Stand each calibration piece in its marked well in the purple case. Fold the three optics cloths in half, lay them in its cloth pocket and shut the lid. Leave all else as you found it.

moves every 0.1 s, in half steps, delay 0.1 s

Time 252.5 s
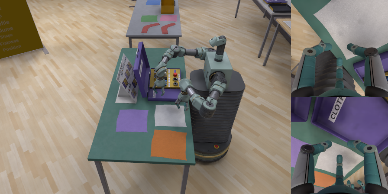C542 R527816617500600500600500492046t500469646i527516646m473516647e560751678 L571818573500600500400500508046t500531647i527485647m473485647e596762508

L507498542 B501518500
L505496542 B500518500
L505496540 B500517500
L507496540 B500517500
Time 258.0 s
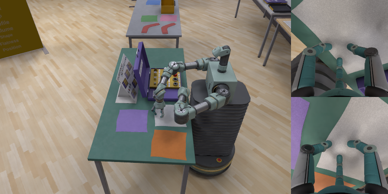C542 R524840577500600500600500493046t500469646i527516646m473515646e556767639 L569840574500600500400500507046t500531647i527485647m473485647e557772506

L502504502
R502502502
Ri499500501 L500502500m499499500
Li499499500
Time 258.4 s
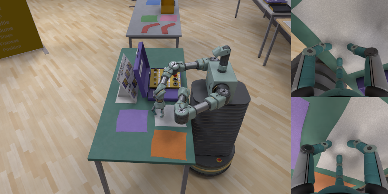C542 R524840577500600500600500493046t500469646i527516646m473515646e556767639 L570840574500600500400500507046t500531647i527485646m474485646e557773506

hold
hold
Rt500504500i496497500m504498500 Lt500495500i496502500m503502500
L500502502
R504502502t500504500 L498502502t500495500m504502500
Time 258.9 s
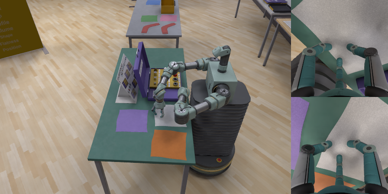C542 R524840577500600500600500493043t500472646i527515647m475514647e556767638 L569840573500600500400500507043t500528647i526485647m473485646e557773506

Rt500504500i499500500m505498500 L496502502t500495500i498501500m504502500
Rt500504500m504498500 Lt500495500i499500500
R502502500t500504500i500501500m505498500 L496500502t500495500m504503500
R504504502t500504501m505497500 L496502502t500495500m500501500
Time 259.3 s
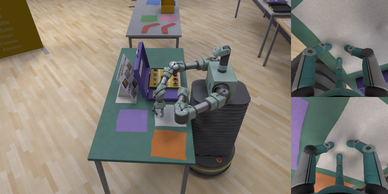C542 R524839577500600500600500493037t500477646i527514647m478513647e556767638 L569840574501600500400501507039t500521647i527484647m475484647e557773506

Rt500504501m505497500 L494502502t500495500
R504502504t500505500m501499500 Lt500495500i500502500
Rt500506499 L494500502t500495500i500502500m500502500
Rt500506499 Lt500495500
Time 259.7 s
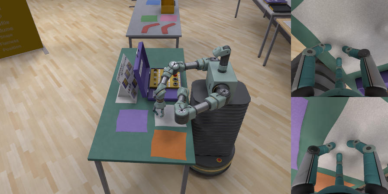C542 R524839576500600499600500493032t500482647i526515647m479512647e556767639 L568840574501600500400501507036t500515647i526483647m475483647e557772506

Rt500505500 L494502502t500495500
R504502504t500504500 Lt500495500
Rt500504500 L496502502t500495500m500502500
Rt500505500 L496500502t500494500
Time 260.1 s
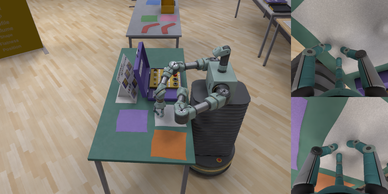C542 R525840577500600499600500493028t500488647i526514647m478511647e556766639 L567840574500600500400500507032t500510647i526483647m475484647e557772506

R504502504t500505500 Lt500494500
Rt500505500 L498502502t500494500
Rt500505500 Lt500498499i499501500m501502500
Rt500506500 L504502502t500492496i490506497m510506497
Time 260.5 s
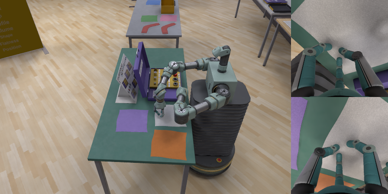C542 R524839577499600499600500493026t500492647i526515647m478512647e555766639 L566840574500600500400500507027t500505647i526485647m475485647e557772506

R506504504t500505497i494497498m507497497 Lt500487492i482510493m517510493
Rt500511494i486492495m515492494 Lt500484490i479512490m522512489
Rt500515490i479488491m521488489 Lt500489493m515509492
R502496502t500501502i499499502m501500502 Lt500507506i506497505m494497505
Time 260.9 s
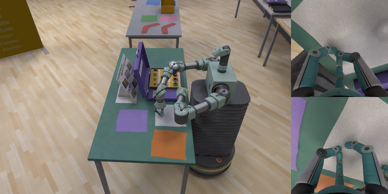C542 R525840577500600500600500493005t500502643i514508642m489507643e555767639 L567840574500600500400500507007t500493640i512493641m489493641e557773506

Ri503502504m498501503 Lt500507506i505498505m496498505
Rt500498503i503502504m499500503 Lt500510505i503498504m498498504
Ri498499501m502499501 Lt500503502i498500502m502500502
Ri497498501m503498501 Lt500500501i497501501m503501501
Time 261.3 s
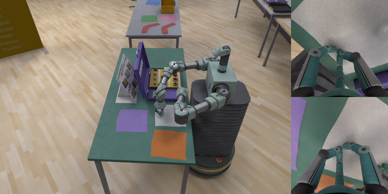C542 R525840577500600500600500493006t500500646i516509646m487507646e556766639 L567840574500600500400500507008t500501646i516492646m486492646e557772506

Ri496498500m504498500 Li496502500m504502500
R502502502i496498500m505497500 Li495502500m505502500
Ri495498500m506497499 L502502500i495502500m505502500
Ri496498500m506497499 L502504500i495503500m501500500
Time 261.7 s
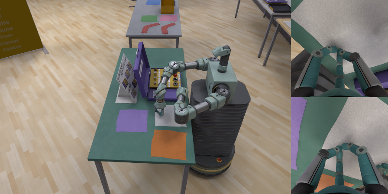C542 R525839576500600499600500493002t500499647i512507647m489506648e556766639 L567839574500600500400500507003t500500647i512493647m487493648e557772506

R500506504i495497500m507496499 Li494503499
Rt500501500i494497499m502499499 L500504500i494504499
Ri494496499 Lt500497498i495503497m506502497
R498504504i493496498 Lt500487492i483510489m518509490
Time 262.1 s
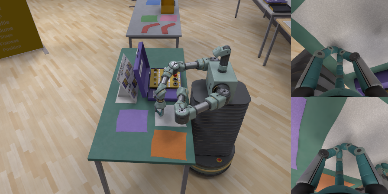C542 R525839577500600499600500493001t500498647i510506648m489505648e556766639 L567839574500600500400500507002t500501647i510494648m488493647e557772506

Rt500507496i490494494m511495494 L500502502t500478484i472516477m528516479
R500504502t500517489i479487484m524487484 Lt500472478i465520468m533519470
Rt500526481i468480472m533481472 L500502502m532519471
Rt500528478i465479467m536479467
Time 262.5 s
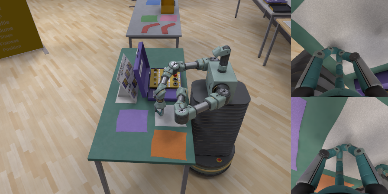C542 R525840577500600500600500493000t500500646i508506647m492505647e556766639 L567840574500600499400500507000t500498645i508494646m491494645e557772506

Ri466479468 Lt500475480i467520470
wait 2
R502494504 L502492504
R502486504 L502484504
R502478502 L502478502
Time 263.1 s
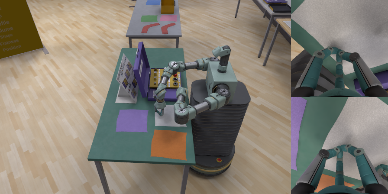C542 R525839577500600500600500493000t500501646i507507646m492505647e556766639 L567839574500600500400500507000t500498645i508494646m491494645e557772506

R502474502 L504478502
L504484500
Lt500479481m531518472
Rt500518485i472482476m529483476 Lt500484485i473517477m525515479
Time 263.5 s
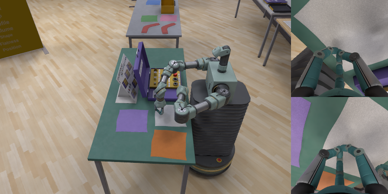C542 R525836577500600500600500493000t500501646i507507646m492505647e556764639 L567836574500600500400500507000t500498645i508494646m491494645e558770505

R502498502t500512490i479486484m522487484 Lt500490490i480512485m518511486
Rt500506494i487491491m514492491 Lt500495495i488507492m510505493
Rt500500498i496496497m506497497 Lt500501499i496501498m502500499
Rt500499499i498499498m503499498 L502498502t500502500i499499499m500498500
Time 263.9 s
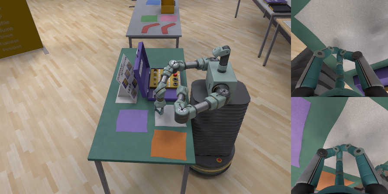C542 R525836577500600500600500493000t500497645i508505646m491504647e556764639 L567836574500600500400500507000t500502644i509496646m490496645e558770505

R502498502t500500499m503500498e500502496 Lt500502500m500498500e500496500
Re500498496 Lt500504501i500498501m499497502e500494500
R502498502e500494496 Lm499498502e498492500
Re500492496 L502500502t500503501e500492500
